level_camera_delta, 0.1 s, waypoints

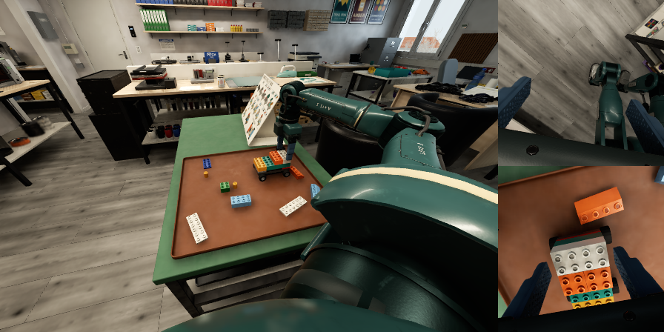R 134 339 540, 1 100 0, 26 0 -97, 72. L -407 273 -142, 0 100 1, 71 0 70, 110. Base. Head -44 37. Camera 1297, 0 60 80, 100 0 0

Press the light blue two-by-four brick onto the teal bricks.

R490470480500485500500 L500500500499501500500 B500500500
